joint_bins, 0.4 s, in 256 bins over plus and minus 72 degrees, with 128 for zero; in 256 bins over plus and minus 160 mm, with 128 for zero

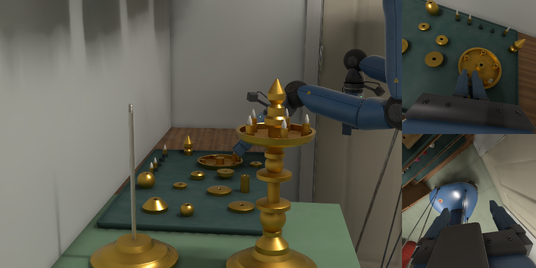R joints 0 -26 132 0 -106 0, 272 -215 843, 0 0 -100, 0 -100 0, 94. L joints -18 -13 111 -35 -68 -126, 474 214 840, 61 36 -71, 52 -86 0, 11. Torso joints 693. Base. Camera -180 1589 1230, 48 -85 -22, -87 -49 0

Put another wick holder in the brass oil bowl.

128 128 128 128 128 128 255 131 130 124 129 131 126 1 128 128 128 128
